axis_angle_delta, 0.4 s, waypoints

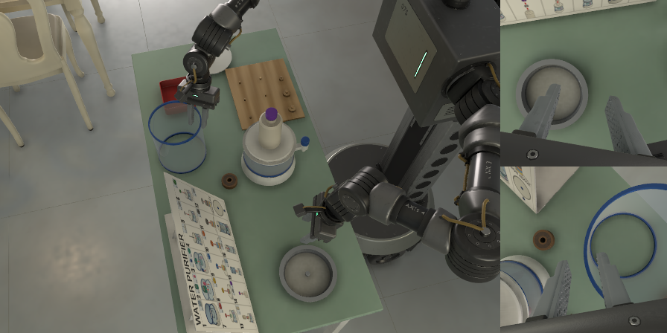R 705 -53 943, 18 29 -94, 84 -54 -1, 30. L 497 348 942, 32 -13 -94, -38 -92 0, 50. Camera 750 748 2077, -12 -47 -87, -97 25 0

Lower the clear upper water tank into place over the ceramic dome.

right position: 0.0 0.1 -6.4; rotation: 0.10 -0.99 0.11 0.4
left position: 0.0 0.0 0.0
